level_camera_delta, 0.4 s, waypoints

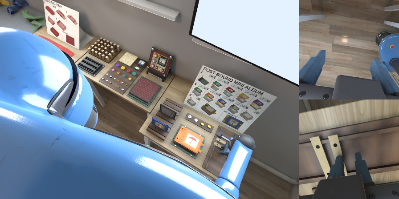R 435 902 140, -1 100 0, -52 0 -85, 26. L -467 738 502, 0 100 0, 84 0 -54, 94. Base. Camera 938, 0 88 47, 100 0 0

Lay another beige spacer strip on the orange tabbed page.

R511485518500500500500 L500500500 B500500500
